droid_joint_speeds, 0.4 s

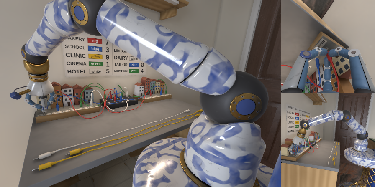R joints -46 55 -26 61 14 48 16, 652 333 54, 36 2 -93, 92 16 35, 8, tips 0 -11 142, 11 3 133, -12 4 133. Torso joints 492. Base. Camera -41 297 279, 79 -57 -25, -57 -82 4

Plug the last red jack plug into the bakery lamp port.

[0.01, 0.04, 0.01, 0.00, 0.01, -0.04, 0.00, 1.00, 0.000, 0.000, 0.000, 0.000, 0.000, 0.000, 0.000, 0.000, 0.000, 0.000, 0.000, 0.000, 0.000]
